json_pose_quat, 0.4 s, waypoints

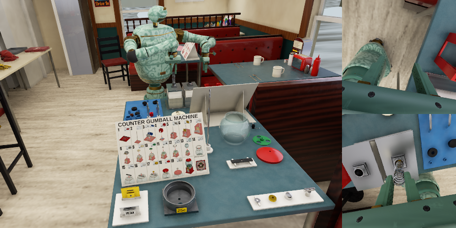R 473 -114 255, 0 0 -100, -49 -87 0, 22. L 413 265 179, 0 0 -100, 87 -49 0, 56. Base. Camera 1827 -1096 778, -73 51 -46, 59 81 -4
{"right": {"position": [0.473, -0.114, 0.255], "rotation": [0.002, -0.968, 0.251, -0.001], "gripper": 0.022}, "left": {"position": [0.413, 0.265, 0.179], "rotation": [0.002, -0.863, -0.506, -0.002], "gripper": 0.056}, "base": [0.000, 0.000, 0.000]}

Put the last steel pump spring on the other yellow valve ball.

{"right": {"position": [0.473, -0.114, 0.246], "rotation": [0.005, -0.968, 0.253, 0.000], "gripper": 0.000}, "left": {"rotation": [0.002, -0.864, -0.503, -0.003]}}
